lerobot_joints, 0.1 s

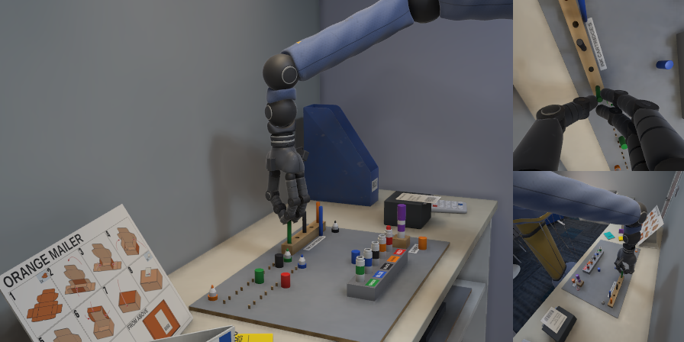R joints 94 48 -117 85 -67 7 -13, 812 -436 112, -4 4 -100, -77 63 6, 0, tips 0 -12 176, 15 12 178, -15 6 176. Torso joints 885. Base. Camera 586 1161 603, 18 -96 -23, -98 -18 -3
{"j1.pos": 93.8, "j2.pos": 47.9, "j3.pos": -116.5, "j4.pos": 84.7, "j5.pos": -67.2, "j6.pos": 7.4, "j7.pos": -13.5, "grip.pos": 0, "thumb_x.pos": 0.0, "thumb_y.pos": -12.4, "thumb_z.pos": 176.1, "index_x.pos": 15.2, "index_y.pos": 12.1, "index_z.pos": 178.1, "middle_x.pos": -15.2, "middle_y.pos": 6.3, "middle_z.pos": 176.2, "t1.pos": 885.1, "forward.pos": 0.0, "left.pos": 0.0, "turn_left.pos": 0.0}

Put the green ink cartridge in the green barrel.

{"j1.pos": 96.1, "j2.pos": 48.6, "j3.pos": -115.8, "j4.pos": 87.1, "j5.pos": -69.5, "j6.pos": 7.8, "j7.pos": -12.7, "grip.pos": 0, "thumb_x.pos": 0.0, "thumb_y.pos": -8.3, "thumb_z.pos": 174.4, "index_x.pos": 15.2, "index_y.pos": 6.8, "index_z.pos": 176.1, "middle_x.pos": -15.2, "middle_y.pos": 6.3, "middle_z.pos": 176.4, "t1.pos": 888.8, "forward.pos": 0.0, "left.pos": 0.0, "turn_left.pos": 0.0}
